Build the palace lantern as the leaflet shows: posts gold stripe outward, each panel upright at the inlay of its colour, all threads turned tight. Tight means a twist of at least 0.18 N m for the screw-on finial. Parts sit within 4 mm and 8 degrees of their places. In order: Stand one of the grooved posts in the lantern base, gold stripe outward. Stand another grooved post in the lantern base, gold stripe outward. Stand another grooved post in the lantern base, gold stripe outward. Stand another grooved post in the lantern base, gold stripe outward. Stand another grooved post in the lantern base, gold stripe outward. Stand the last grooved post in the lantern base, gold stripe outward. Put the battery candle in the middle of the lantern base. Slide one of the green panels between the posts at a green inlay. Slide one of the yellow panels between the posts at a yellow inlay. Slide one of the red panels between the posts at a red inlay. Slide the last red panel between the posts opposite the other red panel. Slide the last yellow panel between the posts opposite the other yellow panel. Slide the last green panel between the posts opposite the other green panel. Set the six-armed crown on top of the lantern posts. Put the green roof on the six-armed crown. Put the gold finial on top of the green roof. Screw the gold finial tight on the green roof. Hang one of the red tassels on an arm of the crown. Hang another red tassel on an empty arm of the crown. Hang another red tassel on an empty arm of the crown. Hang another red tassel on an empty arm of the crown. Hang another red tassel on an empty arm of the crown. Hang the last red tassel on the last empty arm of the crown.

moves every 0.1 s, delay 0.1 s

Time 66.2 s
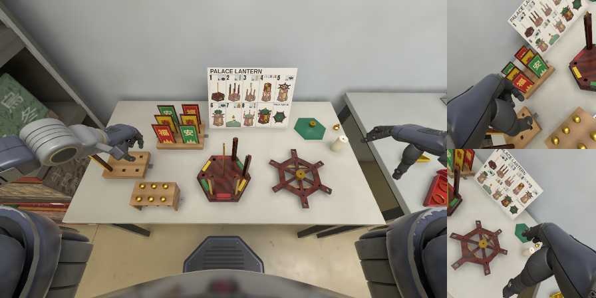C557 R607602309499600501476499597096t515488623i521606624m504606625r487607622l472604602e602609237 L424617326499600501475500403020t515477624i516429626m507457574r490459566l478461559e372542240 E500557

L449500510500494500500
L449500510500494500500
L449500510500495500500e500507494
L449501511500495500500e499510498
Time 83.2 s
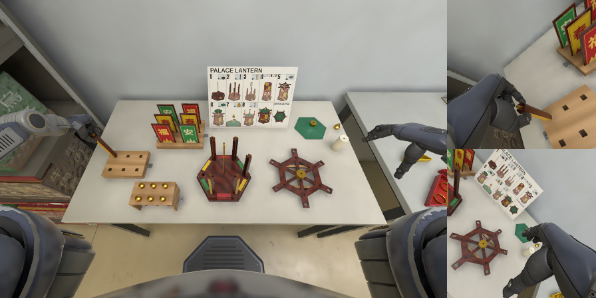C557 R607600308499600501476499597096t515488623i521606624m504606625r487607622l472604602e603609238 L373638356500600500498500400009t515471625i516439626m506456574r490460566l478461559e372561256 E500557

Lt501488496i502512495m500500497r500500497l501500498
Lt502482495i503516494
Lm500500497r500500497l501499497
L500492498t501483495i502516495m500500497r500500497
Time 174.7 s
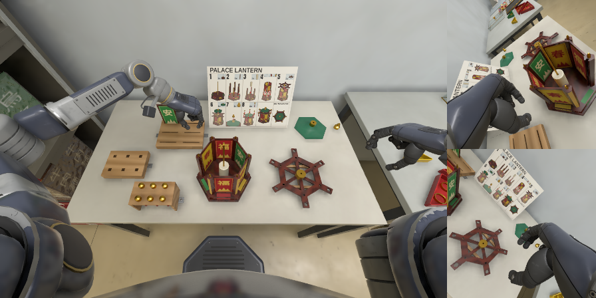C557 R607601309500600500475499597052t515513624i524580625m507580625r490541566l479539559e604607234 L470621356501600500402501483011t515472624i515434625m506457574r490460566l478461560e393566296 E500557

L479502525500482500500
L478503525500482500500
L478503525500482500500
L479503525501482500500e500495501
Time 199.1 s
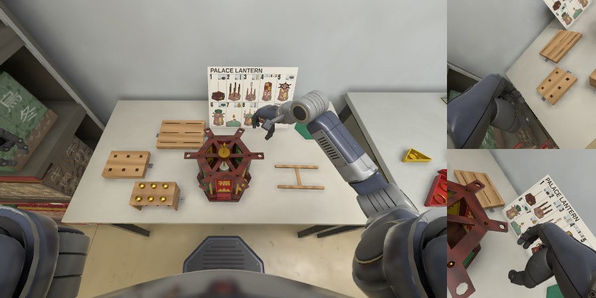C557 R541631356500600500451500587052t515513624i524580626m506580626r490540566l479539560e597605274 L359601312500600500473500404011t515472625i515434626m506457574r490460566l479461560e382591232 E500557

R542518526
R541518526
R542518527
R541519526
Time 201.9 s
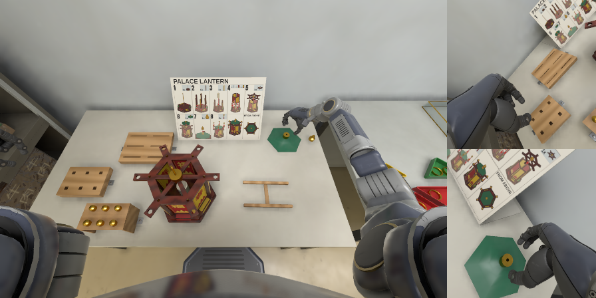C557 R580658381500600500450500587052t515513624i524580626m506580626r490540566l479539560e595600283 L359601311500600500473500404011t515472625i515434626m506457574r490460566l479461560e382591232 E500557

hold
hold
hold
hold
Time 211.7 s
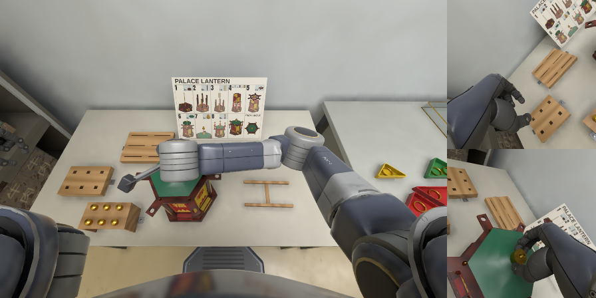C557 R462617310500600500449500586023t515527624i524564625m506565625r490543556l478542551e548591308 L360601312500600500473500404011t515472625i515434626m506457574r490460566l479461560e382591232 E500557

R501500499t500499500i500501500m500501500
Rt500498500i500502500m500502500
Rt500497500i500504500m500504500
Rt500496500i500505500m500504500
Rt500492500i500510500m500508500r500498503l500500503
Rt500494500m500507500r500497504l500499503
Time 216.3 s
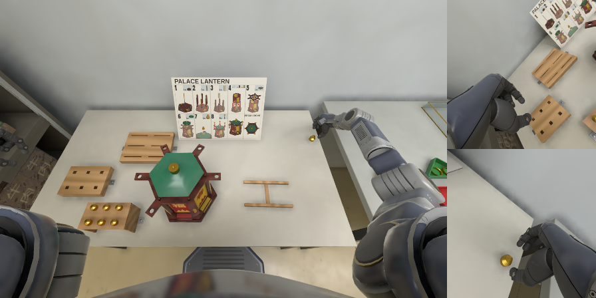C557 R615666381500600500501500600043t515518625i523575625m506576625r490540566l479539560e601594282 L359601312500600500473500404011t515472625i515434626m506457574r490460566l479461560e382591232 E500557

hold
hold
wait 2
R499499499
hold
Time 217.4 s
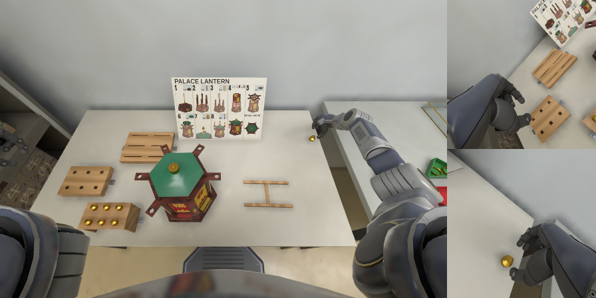C557 R614670381500600500501500600041t515519625i523575625m506575625r490540566l479539560e598595284 L359601312500600500473500404011t515472625i515434626m506457574r490460566l479461560e382591232 E500557

R500523499t500507499i500496500m500496499r500500499l500500499
R500519498t500501500i500500501m500499500r500500501l500500501
R500514498t500507499i500497500m500497500r500500499l500500499
R500507499t500496501i501500500m500500501r500500501l500500501
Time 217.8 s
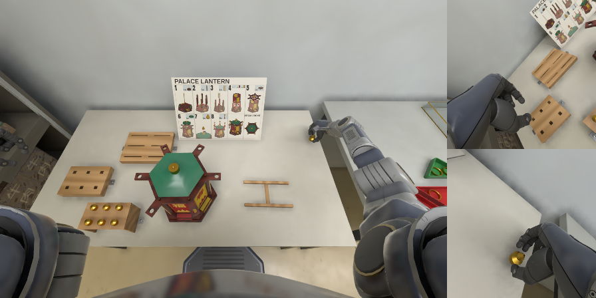C557 R614679381500600500501500600032t515525624i523572626m506572625r490540565l479539559e592597289 L359601312500600500473500404011t515472625i515434626m506457574r490460566l479461560e382591232 E500557

R500502499
Ri500501500
Rt500498500m500501500
Rt500505500i500495500m500496500
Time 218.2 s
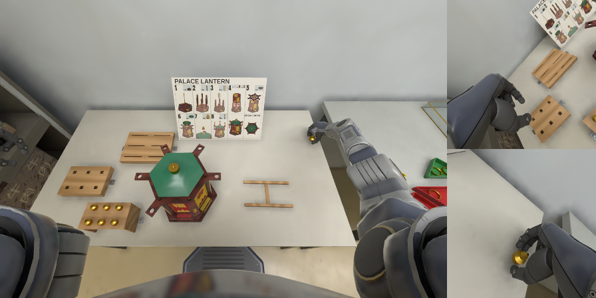C557 R614681382500600500501500600035t515522625i524572625m506572625r490540566l479539560e591597290 L359601312500600500473500404011t515472625i515434626m506457574r490460566l479461560e382591232 E500557

Rt500506500m500495500
Ri500495500m500495500
Rt500506500i500494500m500495500
Rt500506500i500495500m500495500
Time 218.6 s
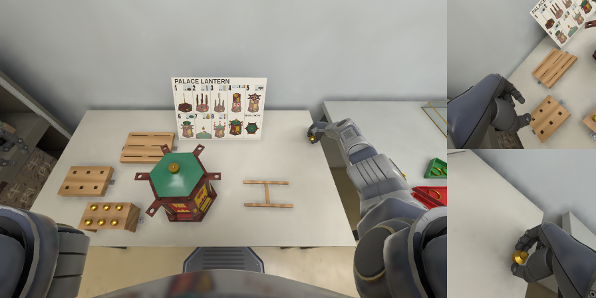C557 R614681382500600500501500600025t515527625i524566626m506566625r490540566l479539560e591597290 L359601312500600500473500404011t515472625i515434626m506457574r490460566l479461560e382591232 E500557

Rt500501500i500494500m500495500
Rt500505498i499498499m500498499l500500499
Rt501512496i499496498m500496497r500500498l500500498
Rt501520494i499494497m500494496r500500497l501500497
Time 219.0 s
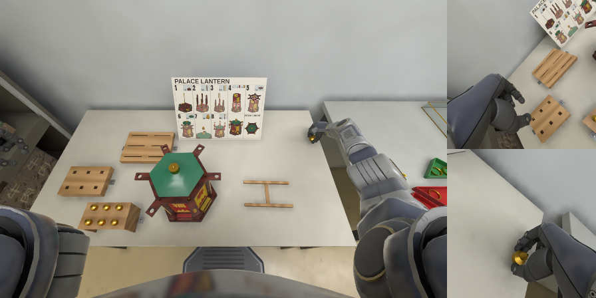C557 R614681382500600500501500600022t515527625i524563625m506565625r490540566l478539559e591597290 L359601312500600500473500404011t515472625i515434626m506457574r490460566l479461560e382591232 E500557

Rt502520494i499492498m500492497
R500497499t501518495r500500497l501501497
R500486499501498500500r500500497
R498474498501495500500i498491497l500500498
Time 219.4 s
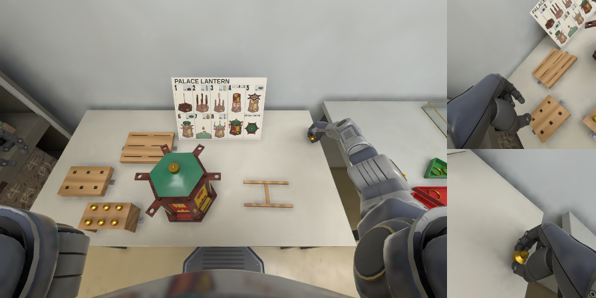C557 R614678381500600500500500600020t515529624i524564626m507565625r490540562l479540556e593597288 L359601311500600500473500404011t515472625i515434626m506457574r490460566l479461560e382591232 E500557

R489466493500492500500r500500497l500500498e526497476
R479464488500490501500e526496474
R476470486500488501500t502517495r500501497l500501498
R478478488500486500500
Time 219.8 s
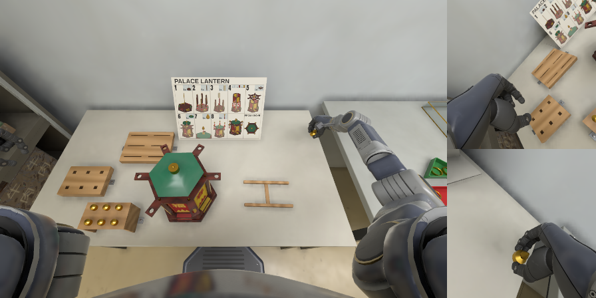C557 R607664378500600501485500599020t515529624i524563625m507565625r490540559l479540554e603596277 L359601312500600500473500404011t515472625i515434626m506457574r490460566l479461560e382591232 E500557

R478483489500483500500
R475484488500482501500r499501498l500501498
R470483485499482501500
R464481481499481501500e506498492
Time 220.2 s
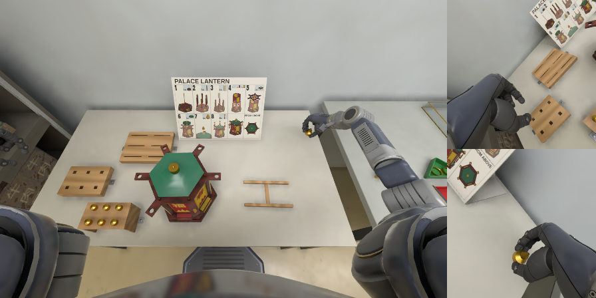C557 R595657372500600500460500592020t515529624i524563625m507565625r490542557l478541551e605596273 L359601312500600500473500404011t515472625i515434626m506457574r490460566l479461560e382591232 E500557

R461480479500481500500m499491496r500502499e507498491
R459479479500482500500e505498493
R458479479500482501500e503498497
R459480479500481501500e502497500
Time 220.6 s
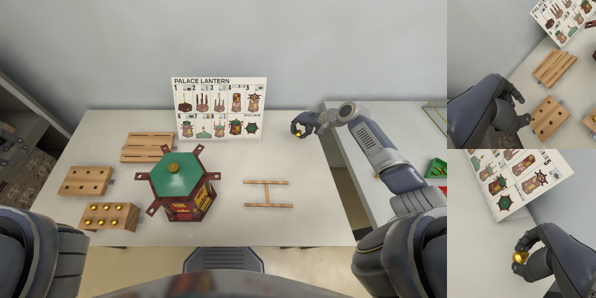C557 R577648364500600501436500577020t515529624i524563625m506565625r490543556l478542551e608595269 L359601312500600500473500404011t515472625i515434626m506457574r490460566l479461560e382591232 E500557

R459480479499481500500
R459480479499482500500
R459480479500482501500
R459479479500482501500e499494510
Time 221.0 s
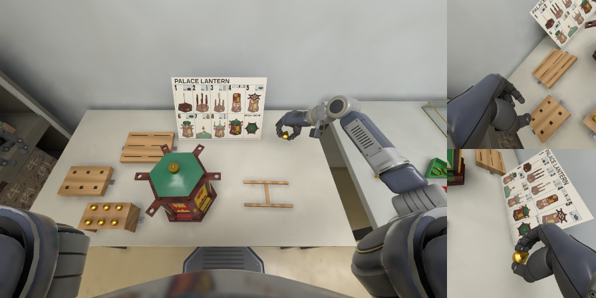C557 R558640355500600500417500555020t515529624i524563625m506565625r490543556l478542551e608594271 L359601312500600500473500404011t515472625i515434626m506457574r490460566l479461560e382591232 E500557

R459479479500482501500e499491514
R459480479500481500500
R459480479500482500500
R459479479499482501500
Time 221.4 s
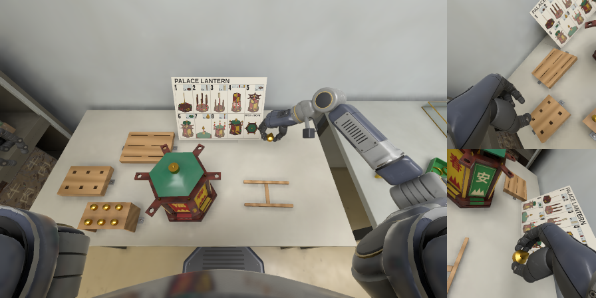C557 R540631346501600501405500530020t515529624i524563625m506565625r490543556l478542551e607591277 L359601312500600500473500404011t515472625i515434626m506457574r490460566l479461560e382591232 E500557

R460479479499482501500e490490523
R460480479500482500500e488488525
R460480478500482500500e485489526
R460480479500482501500e481489527
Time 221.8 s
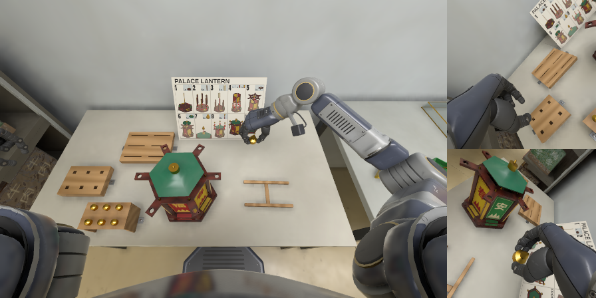C557 R521622337500600500400500502020t515529624i524563625m506565625r490543556l478542551e602586288 L359601312500600500473500404011t515472625i515434626m506457574r490460566l479461560e382591232 E500557

R459480479500481501500e478489528
R459480479500482500500e474488529
R460480479500482500500e471488528
R460480479500482501500e467487527
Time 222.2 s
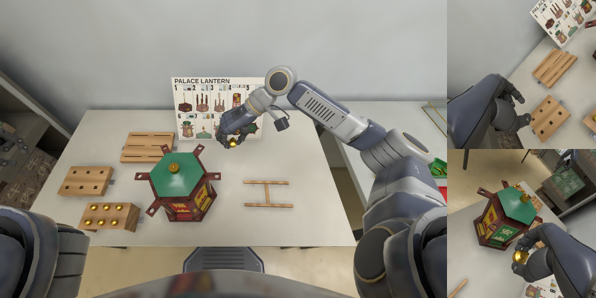C557 R503614329500600500404501474020t515529624i524563625m506565625r490543556l478542551e591581301 L359601312500600500473500404011t515472625i515434626m506457574r490460566l479461560e382591232 E500557

R460480478500482501500e465486525
R460479478500482500500e461485524
R461480479500482500500e459485521
R462481480500482500500e456485518
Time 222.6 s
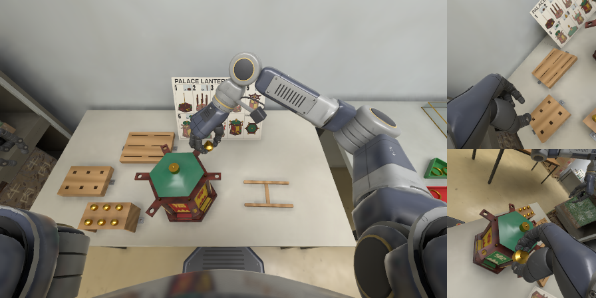C557 R484605320500600500415501448020t515529624i524563625m506565625r490543556l478542551e574574311 L359601312500600500473500404011t515472625i515434626m506457574r490460566l479461560e382591232 E500557

R467484482500482500500e458488513
R474489485500482501500t500517495m500492497e463490509
R477493487500483501500e465491506
R476496486500484500500e462491504
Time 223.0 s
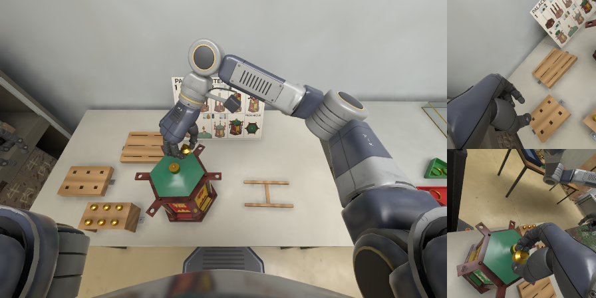C557 R471600313500600500432500427020t515529624i524563625m506565625r490543556l478542551e558569316 L360601312500600500473500404011t515472625i515434626m506457574r490460566l479461560e382591232 E500557

R477505486500485500500
R480518488500486500500
R488522492500490500500
R496517497
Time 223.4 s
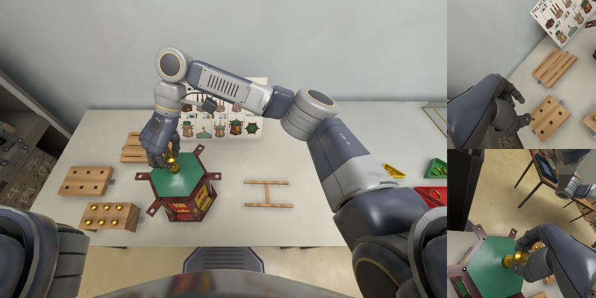C557 R462606309501600500449500414020t515529624i524563625m506565625r490543556l478542551e545570316 L360601312500600500473500404011t515472625i515434626m506457574r490460566l479461560e383591232 E500557

R501510499
R503503499500500501500
hold
R501499499
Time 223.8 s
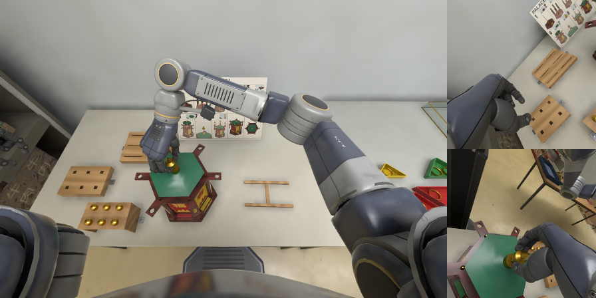C557 R462608309500600500449500414020t515529624i524563625m506565625r490543556l478542551e545572315 L360601312500600500473500404011t515472625i515434626m506457574r490460566l479461560e382591232 E500557

hold
R501500499
R503500500
R504500500
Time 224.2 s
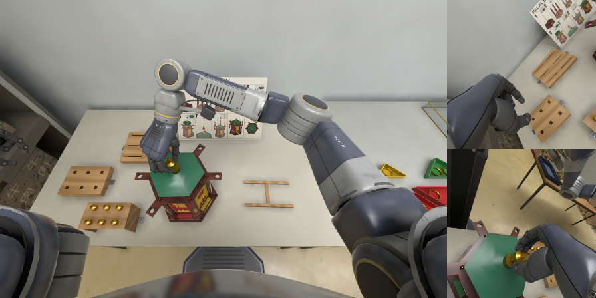C557 R462609309500600500449500414020t515529624i524563625m506565625r490543556l478542551e545572315 L360601312500600500473500404011t515472625i515434626m506457574r490460566l479461560e382591232 E500557

hold
R501500499
R501502499
R501503499
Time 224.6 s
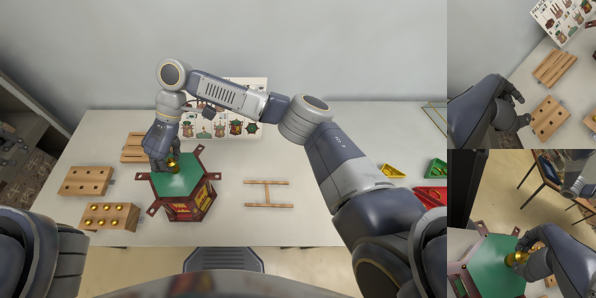C557 R463610309500600500449500414020t515529624i524563625m506565625r490543556l478542551e546573315 L360601312500600500473500404011t515472625i515434626m506457574r490460566l479461560e382591232 E500557

R501504499
hold
hold
hold
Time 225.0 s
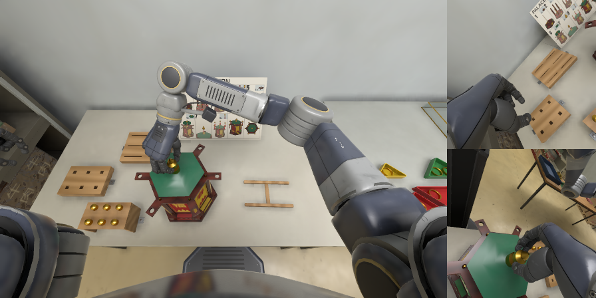C557 R463611309500600500449500414020t515529624i524563625m506565625r490543556l478542551e545573315 L360601312500600500473500404011t515472625i515434626m506457574r490460566l479461560e382591232 E500557

hold
hold
R502499498
Rt502517495
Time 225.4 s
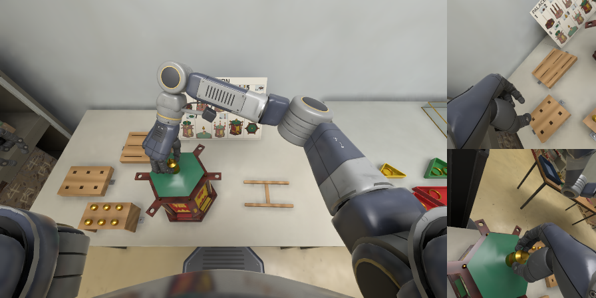C557 R463611309500600500449500414020t515529624i524563625m506565625r490543556l478542551e546573315 L360601312500600500473500404011t515472625i515434626m506457574r490460566l479461560e382591232 E500557

hold
hold
R501501499
R501502499
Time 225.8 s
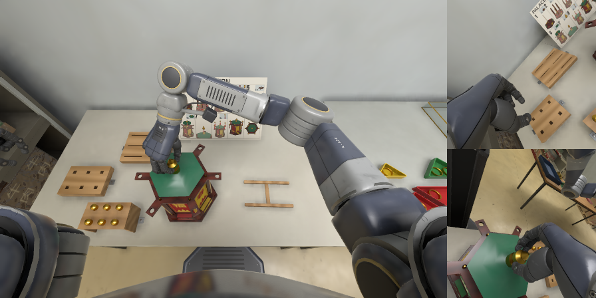C557 R463611309500600500449500414020t515529624i524563625m506565625r490543556l478542551e546574315 L360601312500600500473500404011t515472625i515434626m506457574r490460566l479461560e382591232 E500557

R501502499
R501502499
hold
hold
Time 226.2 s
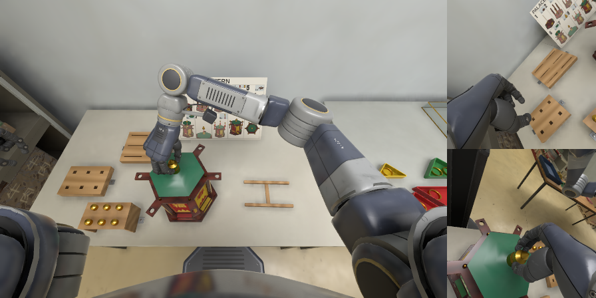C557 R463612309500600500449500414020t515529624i524563625m506565625r490543556l478542551e546574315 L360601312500600500473500404011t515472625i515434626m506457574r490460566l479461560e382591232 E500557

R501500499
hold
R500500499500503500500
R500500499500507500500e505498501
R500500499500518500500
R500500499501529500500
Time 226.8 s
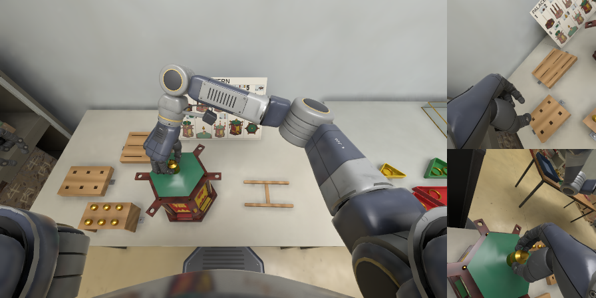C557 R463612309500600500442500419020t515529624i524563625m506565625r490543556l478542551e549574315 L360601312500600500473500404011t515472625i515434626m506457574r490460566l479461560e382591232 E500557

R500500499501540500500e532506498
R500500500500548500500
R501500500500549501500e529497498
R501500500500546501500e518502497
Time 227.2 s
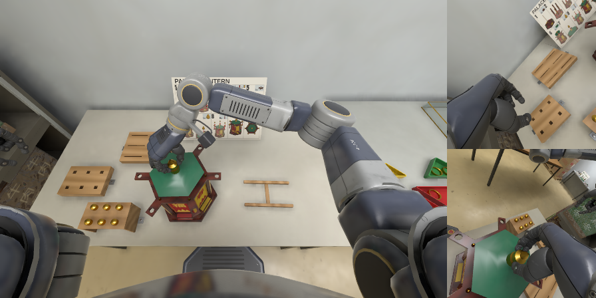C557 R462612310501600500405501469020t515529624i524563625m506565625r490543556l478542551e563575314 L359601312500600500473500404011t515472625i515434626m506457574r490460566l479461560e382591232 E500557

R501500500500545500500e502516494
R501500500500546500500
R501500500500547500500
R501500500500548500500
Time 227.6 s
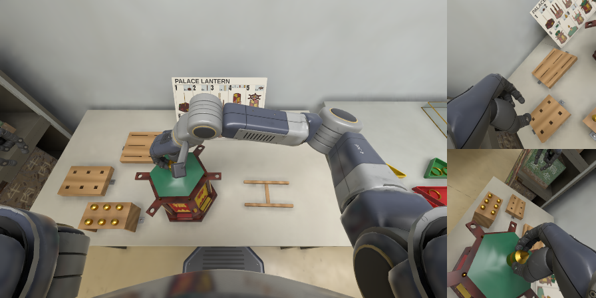C557 R462612309500600500407500537020t515529624i524563625m506565625r490543556l478542551e561580313 L359601312500600500473500404011t515472625i515434626m506457574r490460566l479461560e382591232 E500557

R501499500500546500500
R501499500501537500500e466498501
R502499500501525500500
R502499500500512500500
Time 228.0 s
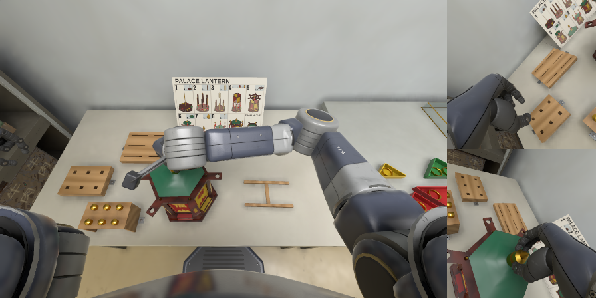C557 R462612309500600500445500584020t515529624i524563625m506565625r490543556l478542551e549580313 L360602312500600500473500404011t515472625i515434626m506457574r490460566l479461560e383591232 E500557

R502499500500504500500
hold
hold
R502500499500498500500t501510497i499495498m500495498
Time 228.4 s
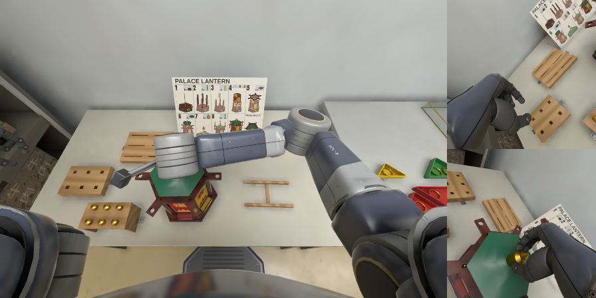C557 R462612310500600500451500587020t515529624i524563625m506565625r490543556l478542551e548580313 L360601312500600500473500404011t515472625i515434626m506457574r490460566l479461560e382591232 E500557

R502500499500495500500t500502500i500499500m500499500
R502500500500489500500t500499500i500501500m500501500
R502499499500483500500t500498500i500502500m500503500
R501500499500474500500t499497500i500504500m500504500e522497501
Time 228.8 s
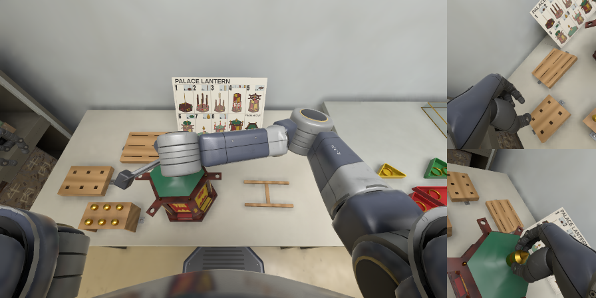C557 R463612310500600500442500581024t516527625i524565625m506566625r490543556l478542551e552580313 L360601312500600500473500404011t515472625i515434626m506457574r490460566l479461560e382591232 E500557

R501500499500465500500
R501499499500457500500m500501500e530494500
R501499498500452500500i500501500r500499502l501498502e526476504
R501499498499453501500r500498506l500498505e519464507
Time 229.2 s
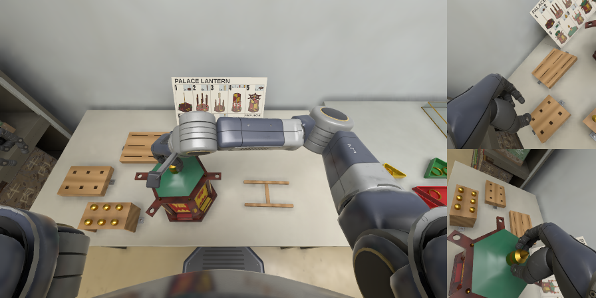C557 R462612309501600500407501538029t515524625i524568625m506569625r490543556l478541551e563575314 L360601312500600500473500404011t515472625i515434626m506457574r490460566l479461560e382591232 E500557

R500498500499457502500i500501500r500498504l500499504
R500498500499458502500r500497504l500499503e493500501
R500499499499456501500r500498504
R500499499500454501500l500500502
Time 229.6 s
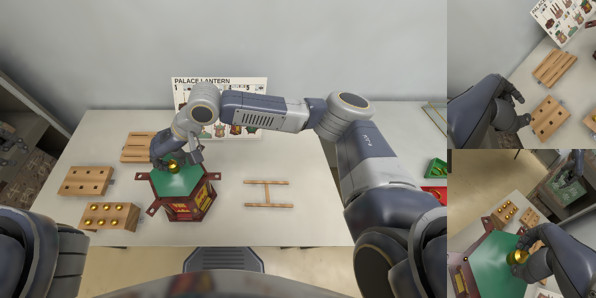C557 R462612310501600500404501472030t515524625i524569625m506569625r490540561l478539556e562571315 L359601312500600500473500404011t515472625i515434626m506457574r490460566l479461560e382591232 E500557

R501499498500451501500l501500502
R501499498500449500500r500501502e454492502
R501500499500447500500l501500502e450483500
R501500499500449500500
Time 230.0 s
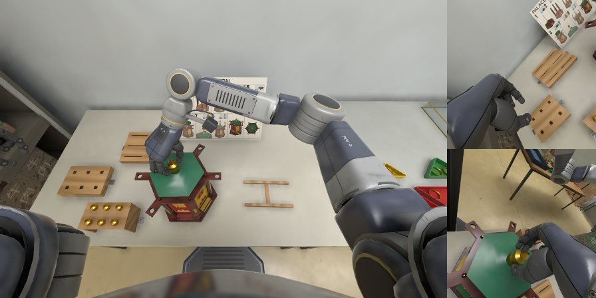C557 R462612309500600500449500414030t515524625i524569625m506569625r490540565l479539558e543569316 L360601312500600500473500404011t515472625i515434626m506457574r490460566l479461560e382591232 E500557

R501499499500459500500l500500502e455484494
R501498499501470500500l500500501
R502499499501484500500
hold
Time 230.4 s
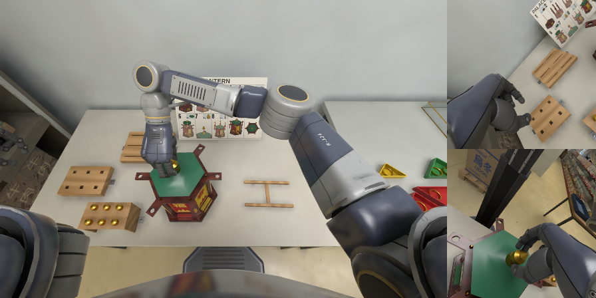C557 R462612309500600499503499400030t515524625i524569625m506569625r490540566l479539560e530564314 L360601312500600500473500404011t515472625i515434626m506457574r490460566l479461560e383591232 E500557

hold
R501500499501500500500
Rt500506500i500496500m500496500
R500499499i500495500m500495500
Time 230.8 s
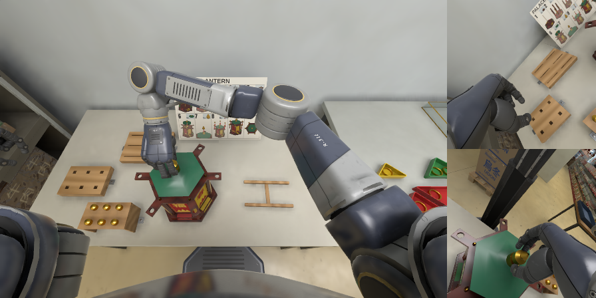C557 R462612309500600500504500400030t515524625i524569625m506569625r490540566l479539560e529564314 L360601312500600500473500404011t515472625i515434626m506457574r490460566l479461560e382591232 E500557

R501499499500501500500t500506500i500495500
R501499499500503500500t500504499i499500500m500500499
R501500499500507500500t500510497i499498499m500498499r500500499l500500499
R501500499500517500500t501516495i499494498m500494497r500500497l501500497
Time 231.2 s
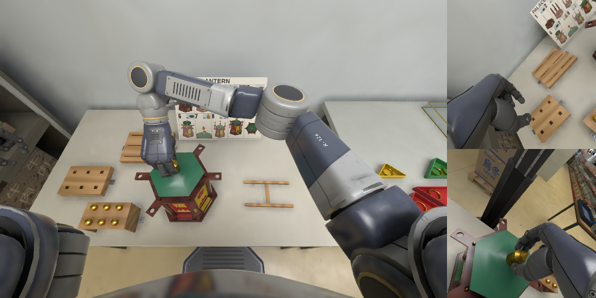C557 R462612310500600500501500400023t516528625i524566626m506566625r490540566l479539560e531565314 L360601312500600500473500404011t515472625i515434626m506457574r490460566l479461560e382591232 E500557

R501499499500528500500t501517495i499492498m500492498
R501499498500538501500t502517495i499492498m500492497r500500497e540509506
R501499498501545501500i499492498r500500497l501500497
R501499499500547500500e545506502
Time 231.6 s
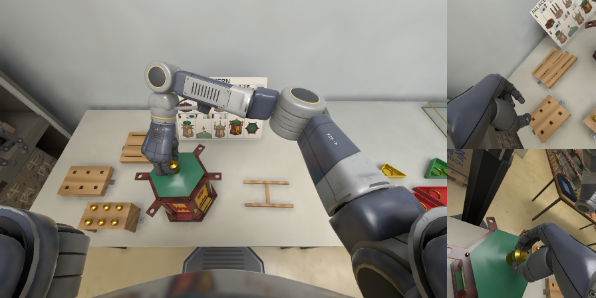C557 R462612310500600500455500411020t515530624i524565625m507565625r490540562l479539557e547569316 L360601311500600500473500404011t515472625i515434626m506457574r490460566l479461560e382591232 E500557

R501499499500547500500r500500497
R500499499500546501500r500500497l500500498
R500498499500545501500e530490499
R500498499500543501500
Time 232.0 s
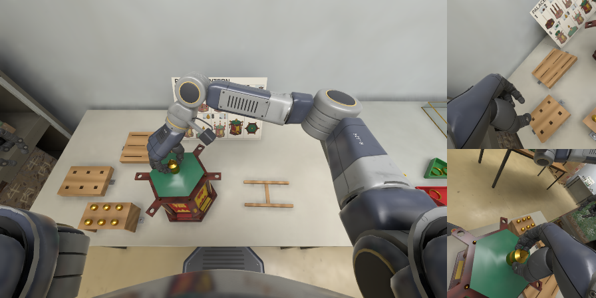C557 R462612310501600501408501462020t515529624i524564625m507564624r491540559l479539553e563568316 L359601312500600500473500404011t515472625i515434626m506457574r490460566l479461560e382591232 E500557

R500499499500541501500t503517495m499493498r499501498l500501499e511488500
R500499498499541500500e501512498
R500499499499543500500e489533495
R500499499500546500500r500502499l500501499
